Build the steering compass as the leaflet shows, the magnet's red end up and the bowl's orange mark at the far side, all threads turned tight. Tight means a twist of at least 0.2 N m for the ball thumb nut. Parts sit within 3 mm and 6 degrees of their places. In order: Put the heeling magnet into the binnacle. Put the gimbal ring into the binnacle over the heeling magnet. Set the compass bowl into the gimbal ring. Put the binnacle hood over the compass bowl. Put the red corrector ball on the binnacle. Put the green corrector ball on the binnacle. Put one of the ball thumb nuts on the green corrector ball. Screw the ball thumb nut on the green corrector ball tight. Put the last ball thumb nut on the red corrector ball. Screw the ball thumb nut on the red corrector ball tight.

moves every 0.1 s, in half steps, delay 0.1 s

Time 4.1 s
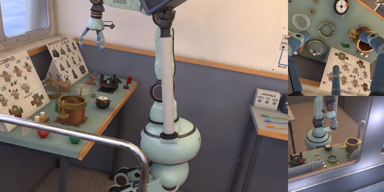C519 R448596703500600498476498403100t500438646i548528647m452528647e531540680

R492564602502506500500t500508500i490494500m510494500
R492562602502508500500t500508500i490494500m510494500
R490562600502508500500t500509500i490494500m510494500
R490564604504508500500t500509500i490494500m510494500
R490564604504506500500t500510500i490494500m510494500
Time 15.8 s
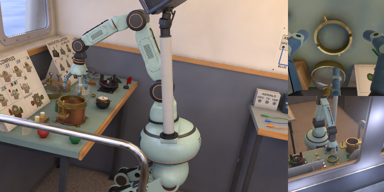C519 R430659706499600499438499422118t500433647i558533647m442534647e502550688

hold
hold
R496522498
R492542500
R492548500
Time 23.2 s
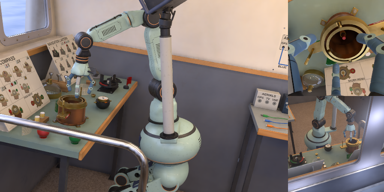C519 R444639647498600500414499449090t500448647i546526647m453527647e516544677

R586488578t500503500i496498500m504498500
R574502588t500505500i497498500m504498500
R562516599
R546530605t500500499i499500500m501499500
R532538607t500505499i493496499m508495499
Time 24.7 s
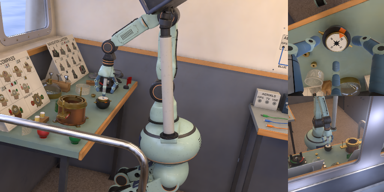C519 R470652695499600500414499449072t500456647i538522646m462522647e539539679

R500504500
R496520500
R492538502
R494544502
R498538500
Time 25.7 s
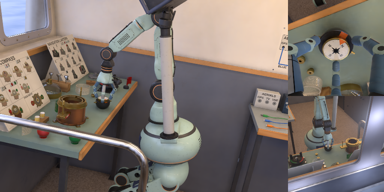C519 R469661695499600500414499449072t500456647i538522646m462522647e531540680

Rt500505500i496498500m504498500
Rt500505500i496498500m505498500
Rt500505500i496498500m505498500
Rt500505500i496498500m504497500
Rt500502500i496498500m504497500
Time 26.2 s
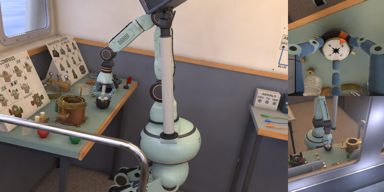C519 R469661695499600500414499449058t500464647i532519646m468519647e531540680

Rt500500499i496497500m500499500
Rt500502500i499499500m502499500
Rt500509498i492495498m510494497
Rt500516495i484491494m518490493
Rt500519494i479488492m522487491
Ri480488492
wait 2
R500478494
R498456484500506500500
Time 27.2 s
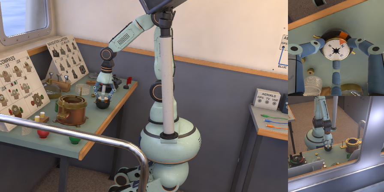C519 R469662695499600500414499449053t500466646i529517646m470518646e531540680

R493444462500536500500
R489438442500568500500
R487438432500584500500
R486440426500590500500
R484444424500592500500
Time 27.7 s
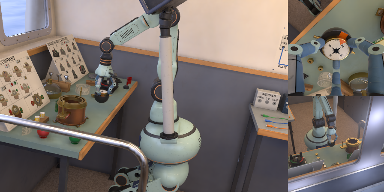C519 R467647684499600501401499489053t500466646i529517646m470518646e541539681

R478444422500594502500
R470450423500592502500i480489492m520486492
R460454423498592500500
R450462427498592500500
R442470429498592502500
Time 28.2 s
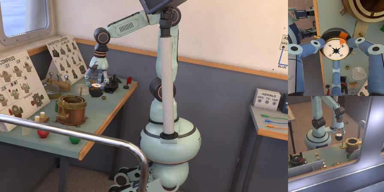C519 R460634664500600502426498568053t500466646i529517646m470518646e538540684

R435478433498592502500
R429486440498590502500
R431498446500584502500
R439508453500574502500
R455518467500548502500
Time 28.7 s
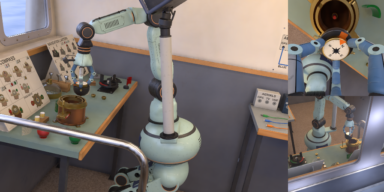C519 R441629645501600502508498600053t500466646i529517646m470518646e515544676

R476524483498520500500
R492516494
hold
R502498500
hold
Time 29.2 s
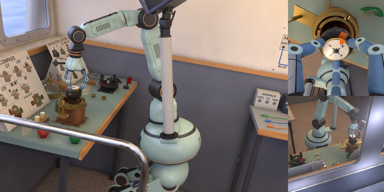C519 R436633642502600501524499597053t500466646i529517646m470518646e511546674

R500500500
R498514498
R498528498
R500536498
R502538500
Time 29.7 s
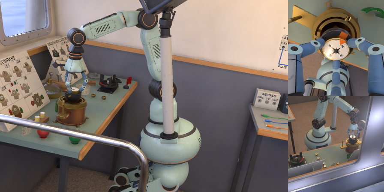C519 R436636641501600501523499597053t500466646i529517646m470518646e510546674

R500530500
R500520500
R500514500
R500512500
R502506500
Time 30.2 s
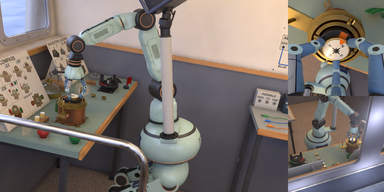C519 R436645641501600501523499597053t500466646i529518646m470518646e507547673

R502502500
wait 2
R500502500t500509498i490494497m511492497
Rt500499500i499500500m501500500
Rt500498500i502501500m498501500
Rt500496500i504502500m497502500
Rt500492500i507504500m493504500
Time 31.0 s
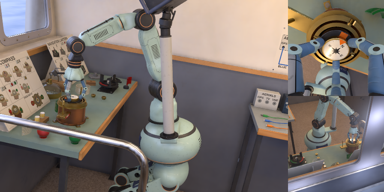C519 R436645641501600501523499597056t500464647i530518646m468519647e507547673

Rt500492500i507504500
Rt500495500i505502500m496502500
hold
hold
hold
R498478506t500512500i490494500m510494500
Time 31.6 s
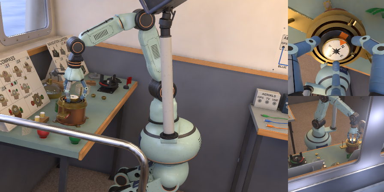C519 R436646641501600501523499597071t500457647i537522646m462522647e507548673

R490458516
R473460547t500512500i490494500m511494500
R454472577t500502499i498499499m503498499
R444486595t500508498i491495498m510494497
R442496599t500502499i498499499m503498499
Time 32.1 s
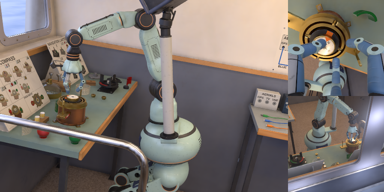C519 R430638651501600500523499597047t500469647i528516646m473516647e507547675

R442504599t500508498i491495497m509495497
R440506601t500500501i500500501m499501501
R442508599t500503500i495497499m505497499
R442508601t500497502i504502502m497502502
R442508599t500498501i502501501
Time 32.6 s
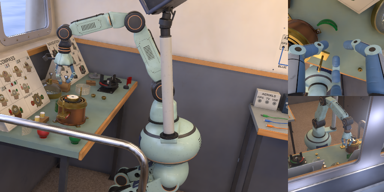C519 R415638678502600500523500597035t500474646i522513645m479512645e497553680

R440508599
R440508597m498501501
R442510599
R446512593
R452514583
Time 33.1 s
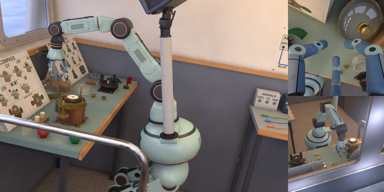C519 R398640705501600500523500597039t500472647i524514646m476514647e482565690

R465518561
R479518538
R488510516
R496504504
R500500500
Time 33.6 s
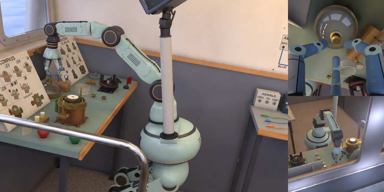C519 R390644719501600500523499597039t500472647i524514646m476514647e473577697

hold
R500502498
R496520496
R492538494
R492546496
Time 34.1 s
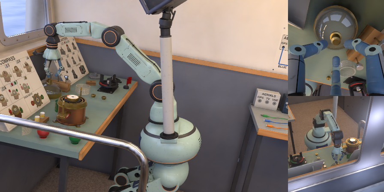C519 R390645719501600501523499597039t500472647i524514646m476514647e473577696

R498540498
R500524500
R500508500
hold
Rt500505500i497498501m505497500
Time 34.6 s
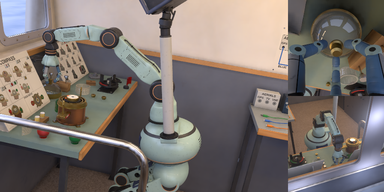C519 R389654718501600501523499597039t500472647i524514646m476514647e471579696

hold
Rt500505500i496498500
Rt500505500i495497500m505497500
Rt500505500i495497500m505497500
Rt500505500m505497500
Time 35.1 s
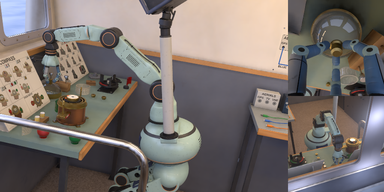C519 R389654718501600501523499597029t500478647i520512647m481511647e471579696

Rt500505500i495497500m505497500
Rt500505500i499500500m501499500
Rt500504498i493496497m507496497
Rt500512493i483490490m517490489
Rt500519489i474485483m526485482
Rt500520488i473485481m527485480
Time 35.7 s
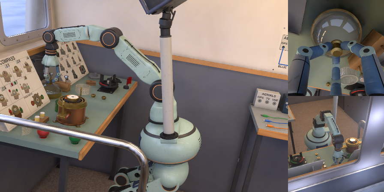C519 R389654718501600501523499597019t500484646i516509647m486508647e471579696

Rm526485482
Rt500519489i474485482
hold
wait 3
R500496500
hold
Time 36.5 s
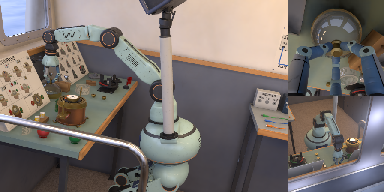C519 R389654718501600501523499597018t500484646i516509646m486508646e471579696

hold
hold
R500474500
R502446500
R506414496
R512396490
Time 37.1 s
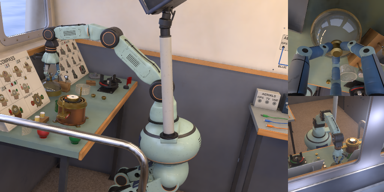C519 R389648718501600501523499597018t500484646i516509646m486508646e472578696

R523388475
R537394463
R553410449
R567424437
R576442428m526487482
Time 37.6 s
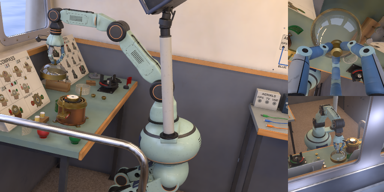C519 R397621711500600501523499597018t500484646i516509646m486508646e481566692

R580456422
R578468414
R574474406
R566482399
R560490395
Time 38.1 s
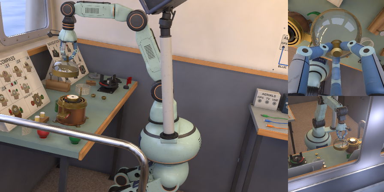C519 R418610689500600501523499597018t500484646i516509646m486508646e504549683

R550500393
R542506389
R538514387
R533522385
R530536395
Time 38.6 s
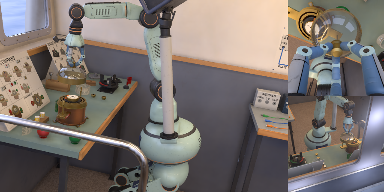C519 R431611660501600501523498597018t500484646i516509646m486508646e515544678

R524548413
R515548448
R505542476
R502524492
hold
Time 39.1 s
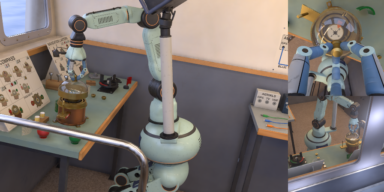C519 R436622641501600501523499597018t500484646i516509646m486508646e514545675

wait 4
R500500500
hold
hold
hold
R500508502
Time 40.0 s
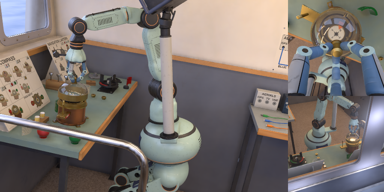C519 R436623641501600501523499597018t500484646i516509646m486508646e513545675

R500518502
R500520502
R500518502
R502518500
R500518500
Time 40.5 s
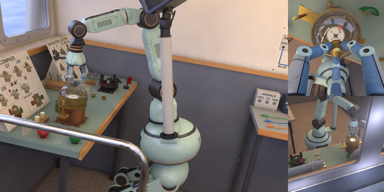C519 R436627642501600501523499597018t500484646i516509646m486508646e513545675

R500516500
R500514500
Rt500518490i473486482
hold
hold
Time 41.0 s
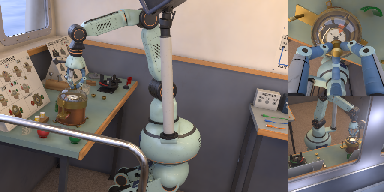C519 R436631641501600501523499597018t500484646i516509646m486508646e512545674

R500502500t500510496i486492493m514493493
Rt500499500i500499500m501500500
Rt500498500i502501500m498501500
Rt500496500i503502500m497502500
Rt500493500i506503500m493504500
Rt500492500i506504500m492504500
Rt500495500i503502500m495503500
hold
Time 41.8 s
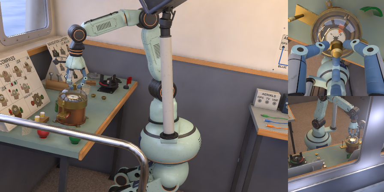C519 R436632641501600501523499597034t500475646i523513647m479512647e512545674

hold
hold
R498476496t500487501i510506500m489506500
R494456484t500484501i513508500m487508500
R481462448500504500500t500486500i512507500m488507500
R468484413502506500500
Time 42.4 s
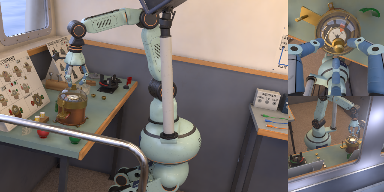C519 R436626639501600500524499597058t500462647i531518647m469518647e512545674

R460510393500506500500
R460530393500508500500
R462544399500508502500
R464558401498508502500
R466570405498508500500
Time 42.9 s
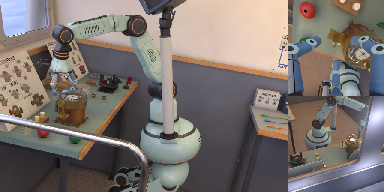C519 R425631611501600502530498595067t500458646i536521647m464521647e497555660

R466576411498506500500
R468578419498506502500
R474572431498506502500
R483560450498504502500
R489544472
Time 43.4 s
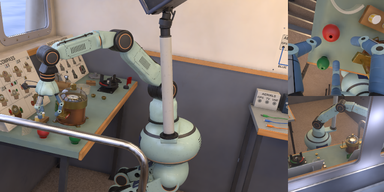C519 R417650590502600501536498593067t500458646i536521647m464521647e484572643

R494524488
hold
hold
hold
R502516502
R504534502
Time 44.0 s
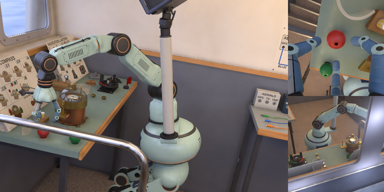C519 R416655587501600500536499593067t500458646i536521647m464521647e482575640

R502546500
R500550500
R500544500
R500532500
R500516500
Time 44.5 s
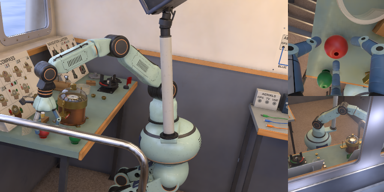C519 R417666587501600501536499593067t500458646i536521647m464521647e480578639

hold
hold
Rt500505500i496497500m504497500
hold
Ri496497500m504497500
Rt500505500i495498500m505497500
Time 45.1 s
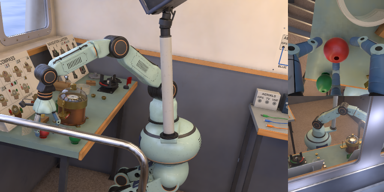C519 R417668587501600500536499593061t500462646i533519647m467519647e480578639

Rt500505500i495498500m505497500
Ri495498500m505498500
Rt500505500i495497500m505498500
Rt500500501i499499500m501500500
Rt500506498i491495497m508495497
Rt500512495i484490493m516491493
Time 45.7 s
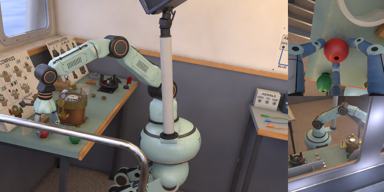C519 R417668587501600500536499593049t500467647i529517647m472516647e480578639

Rt500517493i478487490m522487490
Rm521488491
Rt500515495
hold
hold
R500478500
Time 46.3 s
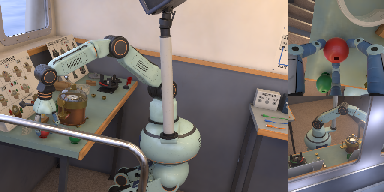C519 R417668587501600500536499593046t500469646i528516646m474515646e480579639

R500452502
R506424510500498500500
R510406520
R519400536500496500500
R527408549
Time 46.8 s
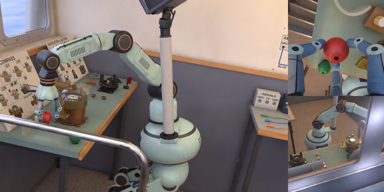C519 R418651590501600500535500594046t500469646i528516646m474515646e483572642

R533416561502496498500
R538420571502494498500
R538432571
R535444565500496500500
R527466551
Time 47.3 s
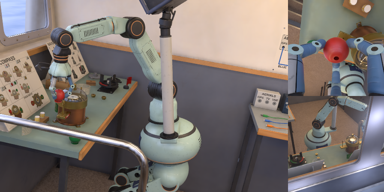C519 R428630608501600500531499595046t500469646i528516646m474515646e495557656

R519486534
R508498516
Ri478490491m519488491
hold
hold
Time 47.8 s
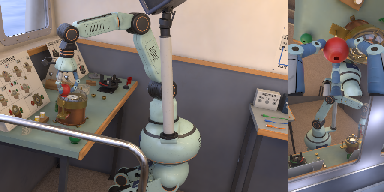C519 R431627614501600500530499595046t500469646i527516646m474515646e501552662

R500510500
R502520500
R502522500
R502520500
R500520502
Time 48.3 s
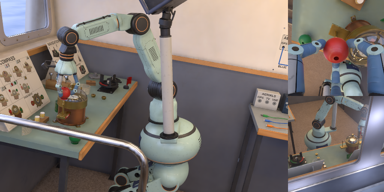C519 R431632614501600501530499595046t500469646i527516646m473515646e500552662

R500524500
R500536500
R500548500
R502554500i479488491
R502556500
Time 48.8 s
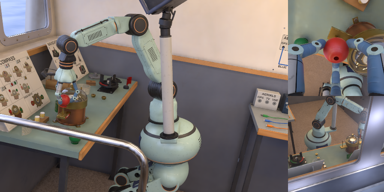C519 R431642614501600501530499595046t500469646i527516646m473515646e499553661

R500544500
R502530500
R502514500
hold
hold
